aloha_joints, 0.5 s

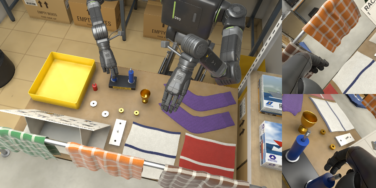R joints 68 65 -69 112 85 -55 -7, 451 -225 107, -1 1 -100, 65 76 0, 43, tips 15 18 124, 23 76 125, 6 76 126, -10 41 63, -22 39 59. L joints 82 18 -34 84 37 -111 32, 584 155 342, 0 0 -100, -100 0 0, 96, tips 15 12 123, 21 -106 124, 4 -106 125, -13 -107 122, -28 -104 102. Torso joints 293. Base. Camera 1099 304 1173, -47 -26 -84, -50 87 1
[1.429, 0.310, -0.586, 1.467, 0.644, -1.943, 0.555, 1.00, 0.015, 0.012, 0.123, 0.021, -0.106, 0.124, 0.004, -0.106, 0.125, -0.013, -0.107, 0.122, -0.028, -0.104, 0.102, 1.189, 1.138, -1.212, 1.946, 1.484, -0.962, -0.117, 0.45, 0.015, 0.018, 0.124, 0.023, 0.076, 0.125, 0.006, 0.076, 0.126, -0.010, 0.041, 0.063, -0.022, 0.039, 0.059, 0.293, 0.000, 0.000, 0.000]

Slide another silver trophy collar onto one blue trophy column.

[1.428, 0.310, -0.586, 1.467, 0.644, -1.943, 0.555, 1.00, 0.015, 0.012, 0.123, 0.021, -0.106, 0.124, 0.004, -0.106, 0.125, -0.013, -0.107, 0.122, -0.028, -0.104, 0.102, 1.222, 1.141, -1.190, 1.955, 1.510, -1.006, -0.107, 0.45, 0.015, 0.017, 0.124, 0.023, 0.076, 0.125, 0.006, 0.076, 0.125, -0.010, 0.041, 0.065, -0.022, 0.040, 0.059, 0.293, 0.000, 0.000, 0.000]
